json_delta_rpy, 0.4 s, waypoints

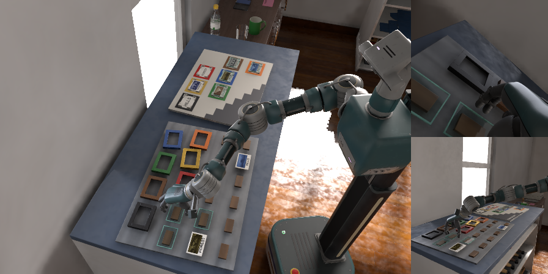R 697 54 31, 2 -1 -100, 94 -35 2, 66, tips 15 6 125, 24 87 125, 6 87 126, -10 40 66, -22 39 60. Base. Camera 672 680 1144, -8 -65 -75, -99 11 1

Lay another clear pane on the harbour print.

{"arm": {"position": {"x": 0.6, "y": -0.4, "z": -5.8}, "grip": 0.55, "thumb": {"thumb_x": 0.0, "thumb_y": 6.5, "thumb_z": 0.0}, "index": {"index_x": 0.1, "index_y": -8.0, "index_z": 0.0}, "middle": {"middle_x": 0.0, "middle_y": -8.1, "middle_z": 0.0}, "ring": {"ring_x": -0.1, "ring_y": 0.7, "ring_z": -0.3}, "little": {"little_x": 0.7, "little_y": 0.8, "little_z": -0.8}}, "base": {"forward": -0.6, "left": -0.7, "turn_left": -0.1}}
